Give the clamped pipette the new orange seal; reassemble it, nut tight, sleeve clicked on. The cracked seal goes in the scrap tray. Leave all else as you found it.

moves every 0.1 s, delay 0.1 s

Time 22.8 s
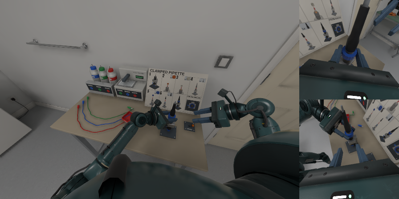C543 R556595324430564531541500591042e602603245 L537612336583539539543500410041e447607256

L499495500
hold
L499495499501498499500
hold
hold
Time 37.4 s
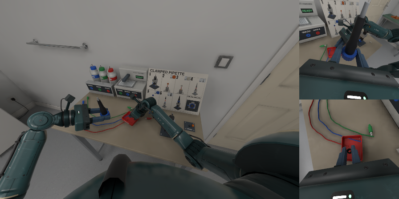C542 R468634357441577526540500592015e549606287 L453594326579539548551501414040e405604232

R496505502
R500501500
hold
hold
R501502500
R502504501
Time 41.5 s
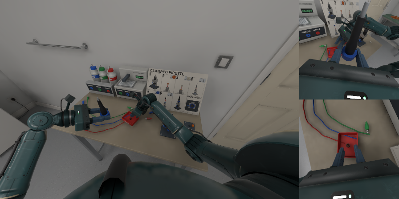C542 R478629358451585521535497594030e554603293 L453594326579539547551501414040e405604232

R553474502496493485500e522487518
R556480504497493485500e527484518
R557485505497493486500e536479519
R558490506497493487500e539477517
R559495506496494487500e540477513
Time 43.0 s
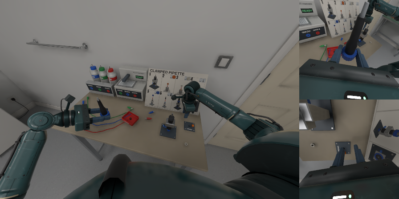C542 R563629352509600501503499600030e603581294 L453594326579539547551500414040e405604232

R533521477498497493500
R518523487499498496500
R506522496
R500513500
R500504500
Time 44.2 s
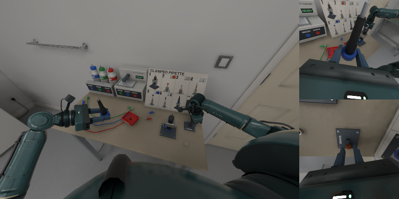C542 R574641345518598500498500600025e611580286 L453594326579539547551501414040e405604232

R500506499
R500506499
R500506500
R500506500
R500505500
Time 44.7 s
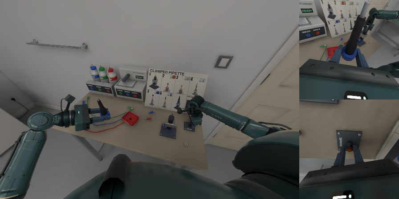C542 R574644344518598500497500600025e611581286 L453594326579539547551501414040e405604232

R500504500
R500503500
R500502500
R500502500
R500503500
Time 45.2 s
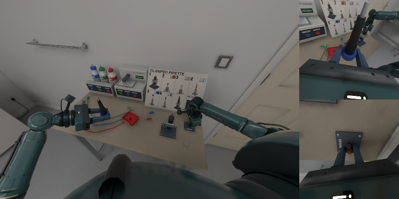C542 R574646344518598500497500600025e610581286 L453594326579539547551501414040e405604232

R500500500
hold
hold
hold
hold
hold
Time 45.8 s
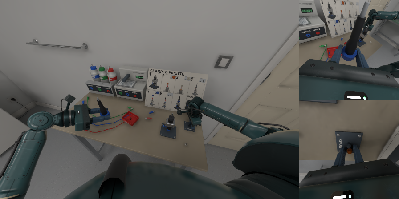C542 R574646344518598500497500600025e611581286 L453594326579539547551500414040e405604232

R500500500500500500488
hold
hold
hold
R500500499500500500497
hold
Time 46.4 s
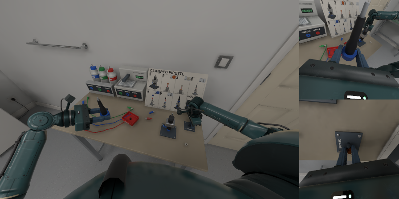C542 R574646345518598500497500600014e610581286 L453594326579539547551500414040e405604232

hold
R502491499
R503483499500500501500
R498478499502501507500
R492480498502503512500
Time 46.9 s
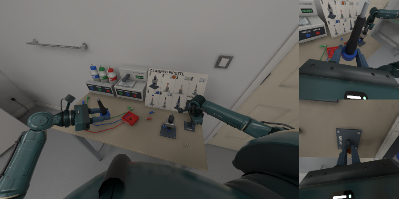C542 R575642344516599501497500600014e612580286 L453594326579539547551501414040e405604232

R488483496503504516500
R485485496503504518500
R485485495503504518500
R485484496504504518500
R485484497504504518500
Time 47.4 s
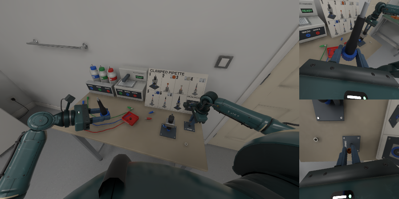C542 R567632342483598507506493600014e621572278 L453594326579539547551500414040e405604232

R486483497503504518500
R486482497503504518500
R486482497504504518500e511486485
R485482497504504518500e510486486
R486481497503504518500e509485487
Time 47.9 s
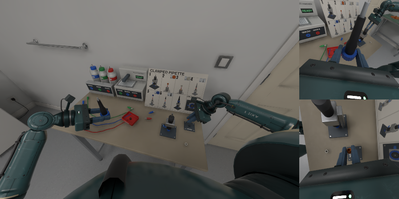C542 R559623340454587516516491598014e627564271 L453594326579539547551500414040e405604232

R486480498503504518500
R486480498504505518500
R485481498504505518500
R485481498504504518500
R485480498504504518500
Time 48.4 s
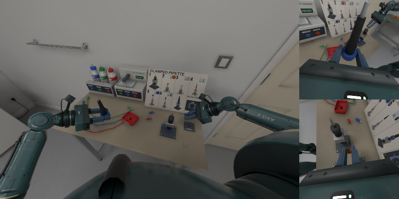C542 R551612339430566525526491596014e630562263 L453594326579539547551501414040e406604232

R485480497503504518500
R485481497503504517500
R485482497504504517500
R484482497504504518500
R483482496504504518500
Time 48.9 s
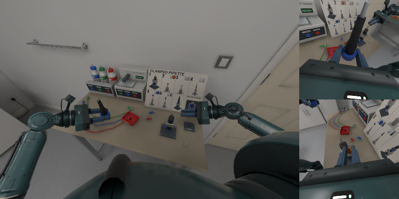C542 R544602337415539534536495593014e625576252 L453594326579539547551500414040e406604232

R481483496504504518500
R479486496503504516500
R478493498502502511500
R480498500501501505500
R487500501
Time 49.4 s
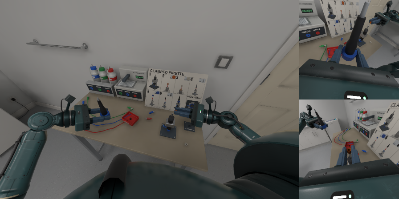C542 R533597336410517540541500591014e618588247 L453594326579539547551501414040e405604232

hold
hold
hold
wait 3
R500502500
R500504501
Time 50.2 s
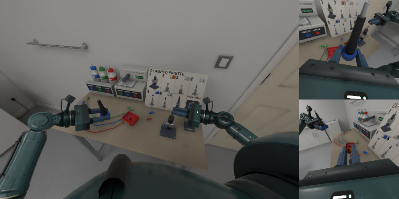C542 R532597336410517540541500591014e618588247 L453594326579539547551501414040e405604232

R499506501
R500506501
R500506500
R500506500
R500506500
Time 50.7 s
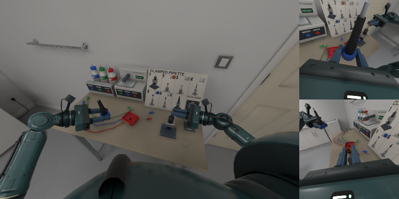C542 R532600336410517540541500591014e616590247 L453594326579539547551501414040e405604232

R500506500
R500505499
R500506500
R500506500
R500506500
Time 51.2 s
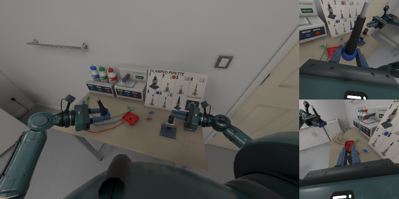C542 R532603336410517541541500591014e615591246 L453594326579539547551501414040e405604232

R500506500
R500506500
R500506500
R500506500
R500506500
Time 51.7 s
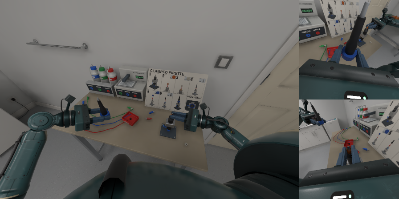C542 R532606336410517541541500591015e613593246 L453594326579539547551501414040e406604232

R500506499
R500505499
R500504500
R500504500
R500504499
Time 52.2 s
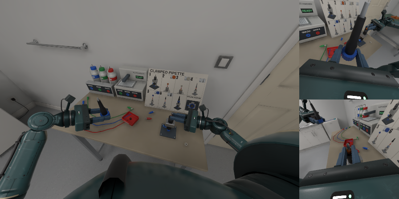C542 R532608337410516541541500591015e612594245 L453594326579539547551501414040e405604232

R500505499
hold
hold
R501503500500500499517
R502501499
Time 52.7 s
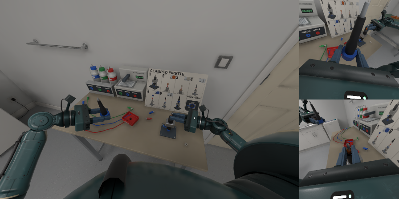C542 R532608337410516541541500591016e612595245 L453594326579539548551501414040e406604232

R509500494
R516499490
R522498490
R523500489499500499504
R521511485497500494500
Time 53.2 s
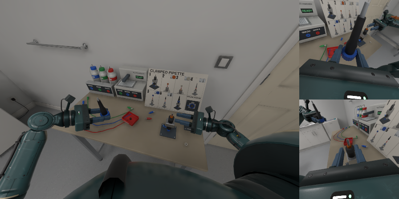C542 R539608333410517541541500591036e613593240 L453594326579539547551500414040e405604232

R520522481495500489500
R518530479494500486500
R518532480493500485500
R517533479492499484500
R518532479492499484500
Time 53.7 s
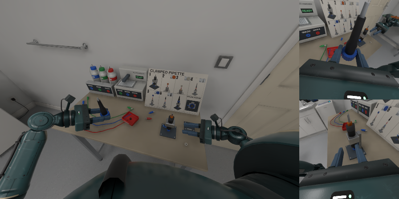C542 R549621323417540538542500591036e620583233 L453594326579539547551501414040e406604232

R518532479493500484500
R517532480493500485500
R512529484495500488500
R507523491497500493500
R503513496
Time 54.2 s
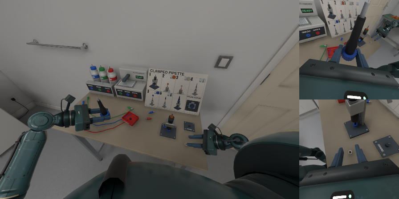C542 R557638314430564532541500591036e626572234 L453594326579539547551501414040e406604232

R501505499499500499500
hold
hold
R500500500
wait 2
R495504502500500500492
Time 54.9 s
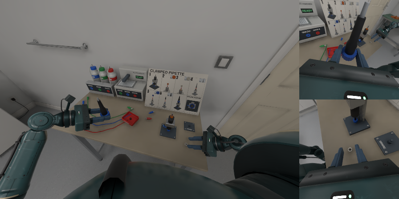C542 R558639313430565532541500591036e626572235 L453594326579539547551501414040e405604232

R491508504
R492511503
R495512502
R497512501
R498511500
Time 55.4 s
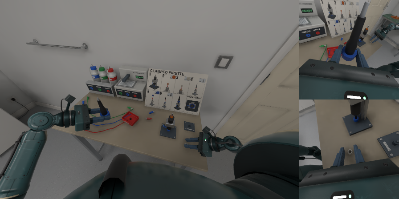C542 R554644315430565532541500591028e625576237 L453594326579539547551501414040e405604232

R500507499
hold
hold
R500500500500500500482
hold
hold
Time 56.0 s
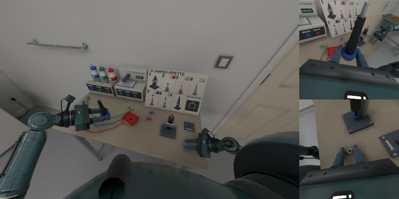C542 R554646315430565532541500591026e624578237 L453594326579539547551501414040e405604232

hold
hold
hold
R500491500500500500494
R500480501
R497469506
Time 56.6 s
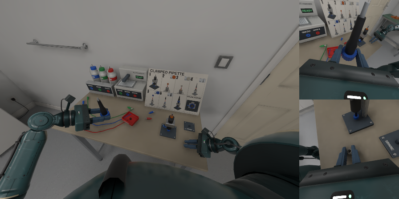C542 R554644315430564532541500591015e626575237 L453594326579539547551501414040e405604232

R493462511
R489456516
R487452519
R487451520
R487451519501500501500e506482522
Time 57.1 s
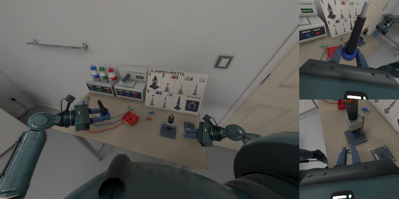C542 R550625321431565531541500591015e630566245 L453594326579539547551501414040e405604232

R487451519
R487453518
R489461516
R492471512
R496484506
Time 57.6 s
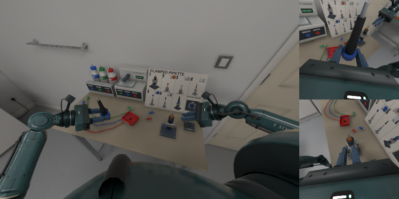C542 R543599330430564532541500591015e632556258 L453594326579539547551500414040e406604232

hold
hold
hold
hold
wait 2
R493500503
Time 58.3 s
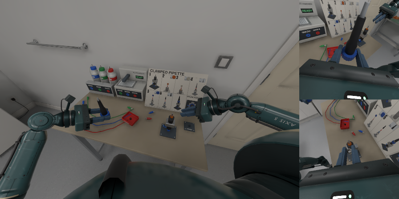C542 R543596331430564532541499591015e632556259 L453594326579539547551501414040e406604232

R486500507499499500500
R482500508
R483501508
R484501507e491457535
R485501507e487461532
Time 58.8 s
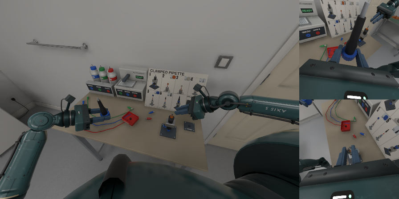C542 R535597335430565531541500591015e630537275 L453594326579539548551501414040e406604232

R489505505
R494508503
R498507500
hold
hold
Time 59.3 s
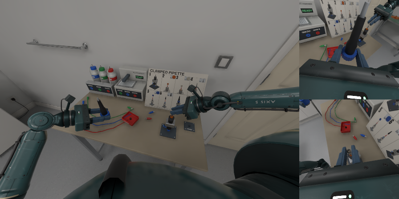C542 R531599336430565531541500591015e626529283 L453594326579539547551501414040e405604232

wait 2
R500502500
R500504500
R500506500
R500506500
R500506500
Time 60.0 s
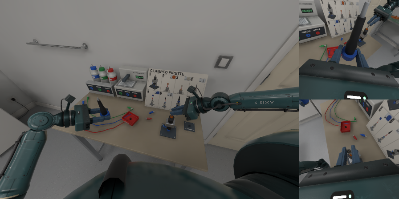C542 R531601336430565531541500591015e625529284 L453594326579539547551501414040e405604232

R500506500
R501507499
R501506499
R500506499
R500506499
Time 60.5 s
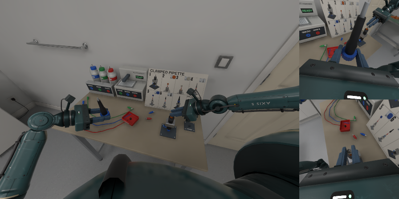C542 R531604337430564531541500591015e624528286 L453594326579539547551500414040e406604232

R501505499
R501504499
R501503499
R501503499
hold
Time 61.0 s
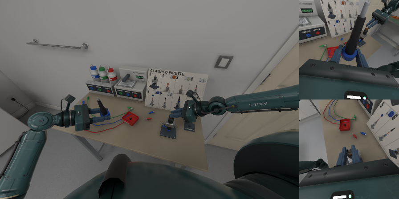C542 R531606337430564531541500591015e623528288 L453594326579539547551500414040e406604232

hold
hold
R500500499500500500515 L514500502
R501499499500500500527 L529500503
R508495498 L543500505
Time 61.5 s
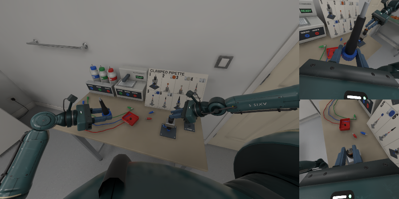C542 R531606336430564531541500591025e623528288 L457594326579539547551500414040e406604232

R516491495 L550500506
R520488491 L555501507
R520489489 L556500507
R521490488e510561443 L555500507
R525490487e502551446 L555501507
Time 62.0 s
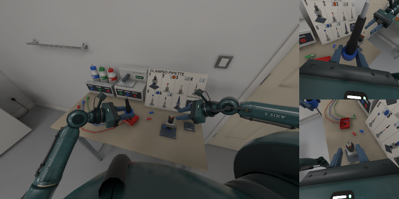C542 R540601333430564531541500591042e632545269 L484595330579539547551500414040e418608241

R528490485 L555501507
R528491485500501500500 L555501506
R525492486 L555501506
R521493488e493516472 L555501507
R513495493e495510485 L554501507
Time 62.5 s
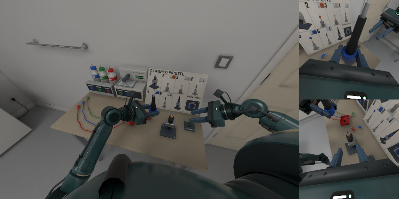C542 R554596325430564532541500591042e631565244 L513595334579539547551500414040e436610250

Re498504496 L551501507
L543502506e526493512
L534505504e516493510
L519510502e507497504
L507513501e497499501
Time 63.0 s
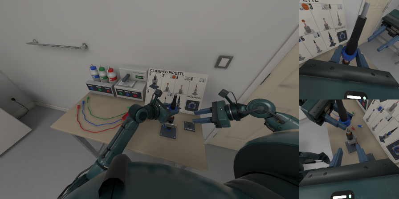C542 R556595324430564532541500591042e629567240 L536596337579539547551500414040e452607256

L501510500e494500501
hold
hold
hold
hold
L499502500
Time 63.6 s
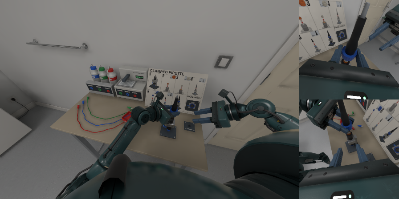C542 R556595324430564532541500591042e629567240 L537600337579539547551500414040e451607257

L499504500
L499506500
L499505500
L500505500
L500505500
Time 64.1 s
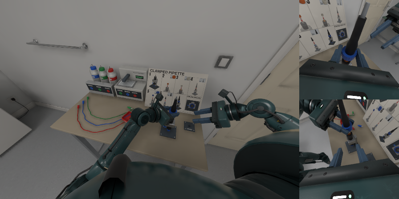C542 R556595324430564532541500591042e629567240 L537602337579539547551500414040e450607256

L500506500
L500506500
L500506500
L500506500
L500506500
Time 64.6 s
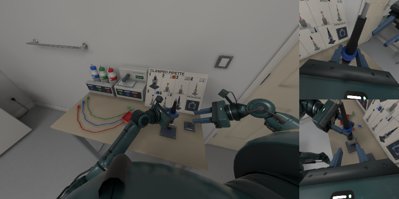C542 R556595324430564532541500591042e629567240 L537605337579539547551500414040e450608255

L500506500
L500506500
L500505500
L500505500
L500506500
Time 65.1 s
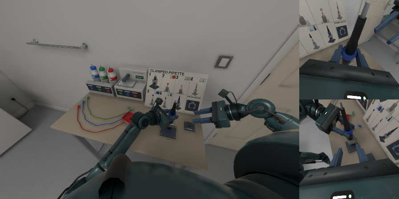C542 R556595324430564532541500591042e629567240 L537608337579539547551500414040e450608254

L500506500
L500505500
L500505500
L500506500
L500506500
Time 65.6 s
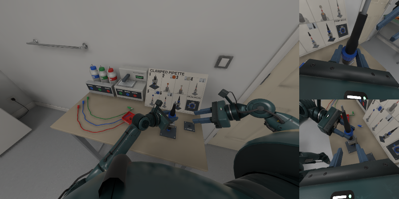C542 R556595324430564532541500591042e629567240 L537611337579539547551500414040e450609253

L499506500
L500505500
hold
hold
L500500500500500500500
hold
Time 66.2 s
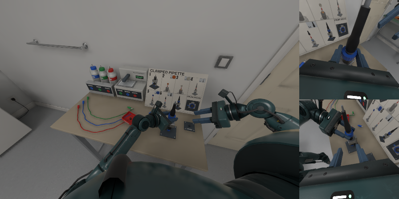C542 R556595324430564532541500591042e629567240 L537612337579539547551500414040e450609253

hold
hold
L500500501500500500510
L500500500500500500506
hold
L500500500
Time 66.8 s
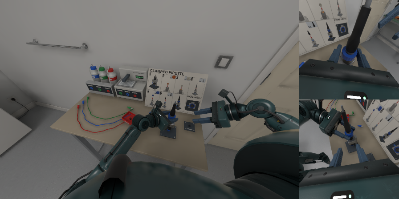C542 R556595324430564532541500591042e629567240 L537612337579539547551500414046e450609253

hold
L497502495
L493504488
L501504493
L514502503500501500500e505495510
L525501509e508489521
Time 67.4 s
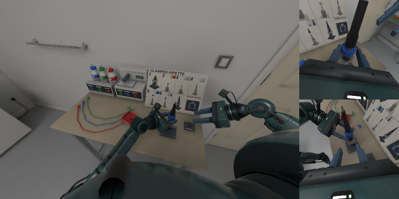C542 R556595324430564532541500591042e630567240 L536613335579539548552500415047e449610250

L527500512e512488521
L517500513e514491514
L504500512e508495508
L489500505
L479500495
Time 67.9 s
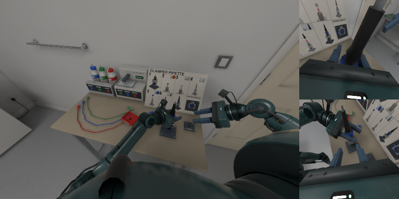C542 R556596324430564532541500591042e629567240 L543614342579539547551500414047e453606258

L473500490
R499500500 L473500489
L483500488
L497500488
L512500495
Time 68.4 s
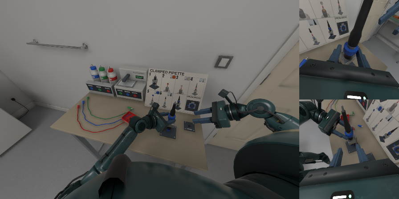C542 R556595324430564532541500591042e630567240 L534614335579539547551500414046e446610251

L521500505e514495510
L527500511e514490519
L527500512e515489519
L517500512e515492513
L503500512e508495508
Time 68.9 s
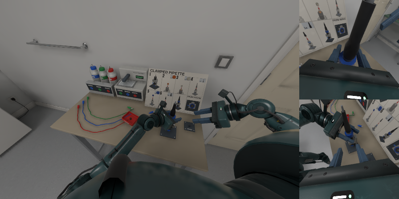C542 R556596324430564532541500591042e629567240 L544614340579539547551500414046e453606257

L488500505
L479500495
L473500490
L473500489
L483500488
